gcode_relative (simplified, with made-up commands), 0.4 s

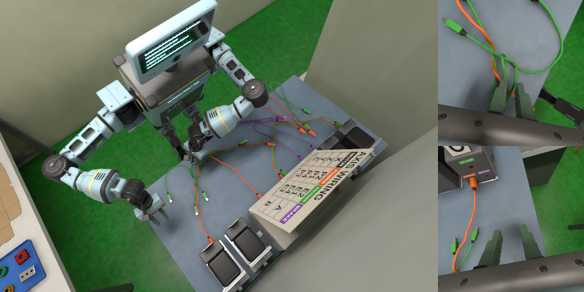R 483 -407 158, 50 0 -87, 0 -100 0, 31. L 329 -133 74, 7 -30 -95, -98 -21 0, 15. Base. Camera 805 -272 1198, -37 23 -90, 64 76 -7

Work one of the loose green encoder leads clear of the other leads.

T2 G91 G1 X-8.0 Y-2.8 Z-2.0 A0.0 B0.0 C-2.7 S15.4
